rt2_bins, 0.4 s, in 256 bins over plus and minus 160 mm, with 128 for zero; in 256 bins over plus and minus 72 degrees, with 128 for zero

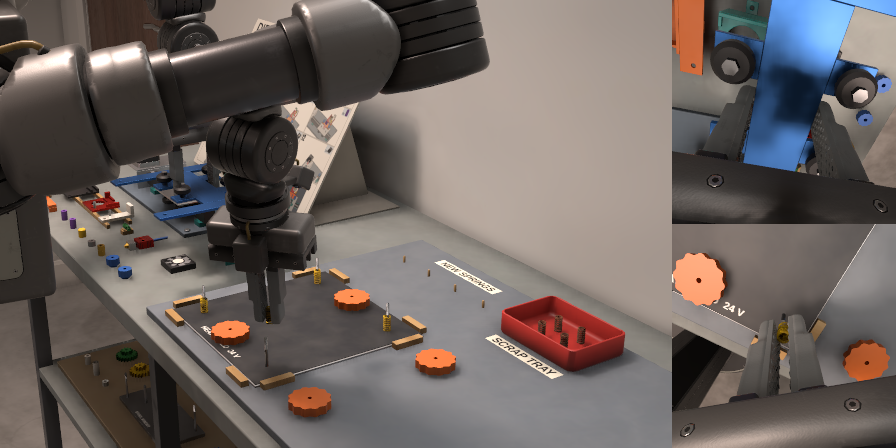R 373 -101 947, 10 12 -99, 75 -66 0, 9. L 402 276 975, 0 0 -100, -99 -13 0, 44. Camera 15 -1104 1456, 38 86 -36, 91 -41 -1

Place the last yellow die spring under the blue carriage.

0 126 127 128 128 128 128 243 128 128 128 128 128 128 177
